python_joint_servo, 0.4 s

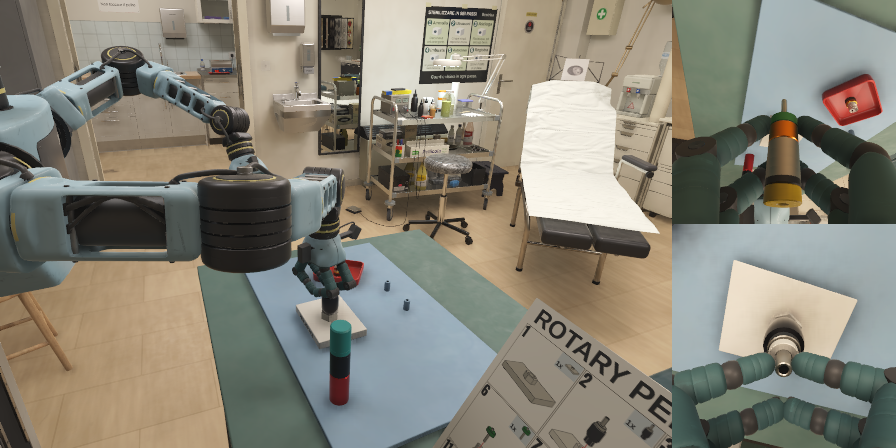R joints 92 33 -103 89 -88 78 -50, 510 -135 947, 0 0 -100, 26 -97 0, 10, tips 19 -13 108, 19 13 108, -19 6 108, -19 -7 108. L joints 121 49 -127 113 -62 43 62, 470 98 1033, 13 -49 -86, 97 26 0, 16, tips 19 16 130, 19 -16 131, -19 -6 130, -19 6 130. Torso joints 742. Base. Camera 221 -753 1407, 41 81 -41, 89 -45 2
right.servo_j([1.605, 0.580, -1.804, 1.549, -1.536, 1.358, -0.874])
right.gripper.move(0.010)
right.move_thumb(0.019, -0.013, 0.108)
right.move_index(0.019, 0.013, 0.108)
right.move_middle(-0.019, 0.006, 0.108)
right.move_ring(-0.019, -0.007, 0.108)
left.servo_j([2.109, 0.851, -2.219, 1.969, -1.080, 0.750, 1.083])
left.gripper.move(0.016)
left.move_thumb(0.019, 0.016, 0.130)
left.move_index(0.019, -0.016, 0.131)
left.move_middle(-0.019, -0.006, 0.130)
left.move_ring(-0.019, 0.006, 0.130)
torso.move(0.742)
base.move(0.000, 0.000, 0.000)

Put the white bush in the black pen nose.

right.servo_j([1.604, 0.580, -1.804, 1.549, -1.537, 1.357, -0.873])
right.gripper.move(0.021)
right.move_thumb(0.019, -0.018, 0.108)
right.move_index(0.019, 0.019, 0.108)
right.move_middle(-0.019, 0.018, 0.108)
right.move_ring(-0.019, -0.018, 0.108)
left.gripper.move(0.001)
left.move_thumb(0.019, 0.008, 0.127)
left.move_index(0.019, -0.004, 0.126)
left.move_middle(-0.019, 0.004, 0.125)
left.move_ring(-0.019, -0.004, 0.125)
